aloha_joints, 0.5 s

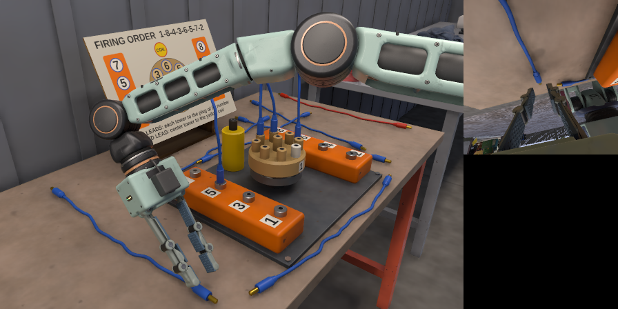R joints -18 77 27 42 -6 99 35, 455 317 859, -65 0 -76, 0 -100 0, 32. Torso joints 364. Base. Camera 94 650 1311, 58 -68 -45, -76 -65 0
[-0.317, 1.343, 0.475, 0.736, -0.096, 1.720, 0.603, 0.23, 0.364, 0.000, 0.000, 0.000]

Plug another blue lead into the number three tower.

[-0.327, 1.386, 0.466, 0.705, -0.103, 1.703, 0.587, 0.23, 0.364, 0.000, 0.000, 0.000]
